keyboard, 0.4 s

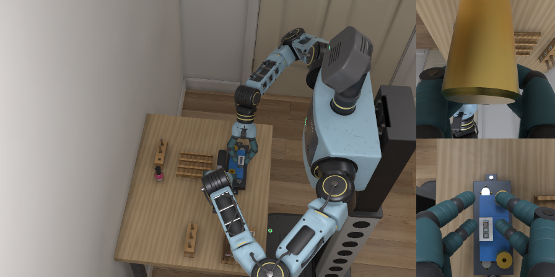R 119 1498 947, -6 83 -56, -99 0 12, 21, tips 19 -19 132, 19 18 131, -19 19 131, -19 -18 131. L 39 1404 799, 6 86 51, -99 0 11, 0, tips 19 3 128, 19 -6 128, -19 -17 131, -19 17 131. Base. Camera 1606, 0 82 57, 100 0 0

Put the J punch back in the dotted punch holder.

R> f7
